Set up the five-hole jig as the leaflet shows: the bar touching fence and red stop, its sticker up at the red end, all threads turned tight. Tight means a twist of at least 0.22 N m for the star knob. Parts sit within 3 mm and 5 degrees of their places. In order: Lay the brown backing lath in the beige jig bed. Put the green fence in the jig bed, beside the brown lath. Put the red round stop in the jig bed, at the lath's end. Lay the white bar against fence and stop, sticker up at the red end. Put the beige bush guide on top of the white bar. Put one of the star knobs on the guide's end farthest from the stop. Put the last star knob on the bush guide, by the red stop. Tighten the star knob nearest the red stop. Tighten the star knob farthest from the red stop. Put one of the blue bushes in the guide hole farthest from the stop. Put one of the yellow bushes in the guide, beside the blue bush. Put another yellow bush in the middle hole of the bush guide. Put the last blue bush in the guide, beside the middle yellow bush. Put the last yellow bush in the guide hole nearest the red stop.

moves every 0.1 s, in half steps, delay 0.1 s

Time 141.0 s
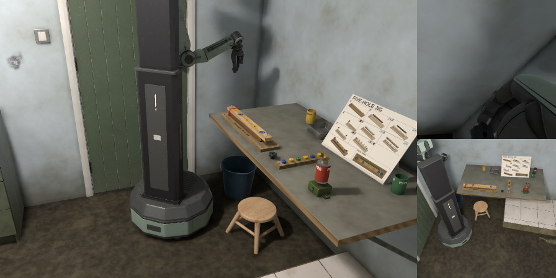C526 R544666879499600502519498598031t518529648i531579650m508579649r487552567e466636820

B500500560
B500500556
B500500551
B500500546
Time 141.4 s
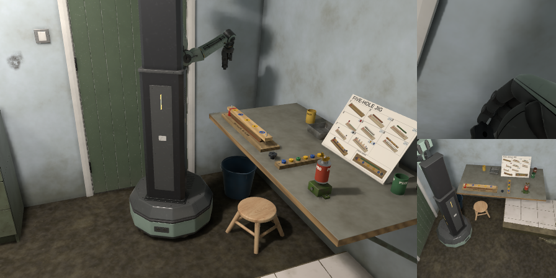C526 R529666894499600502504498600031t519529648i531579650m508579649r487552567e463636823

B500500539
B500500533
B500500526
B500500518
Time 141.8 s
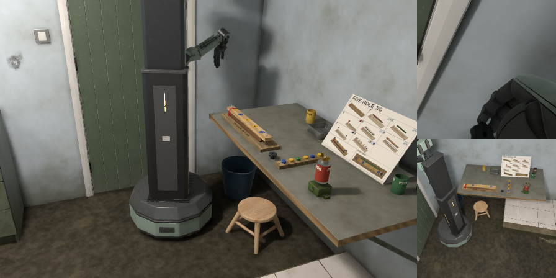C526 R517666904499600502492498600031t519529648i531579650m508579649r487552567e459636825

R503500497 B500500510
B499500503
B494500500
B487500499
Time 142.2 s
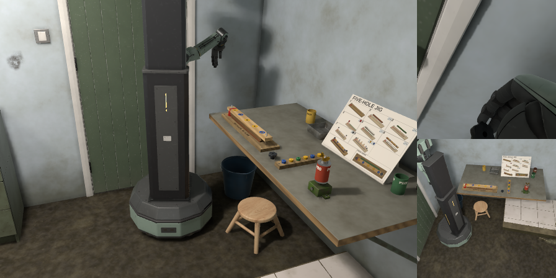C526 R514666906499600502490498599031t519529648i531579650m508579649r487552567e457636826

B479500500
R498496494 B472500500
B465500500
B459500500
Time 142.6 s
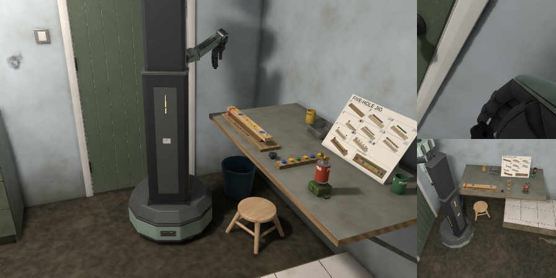C526 R514666895499600502490498599031t519529648i531579650m508579649r487552567e458636817

B454500500
B449500500
B445500500
B442500500
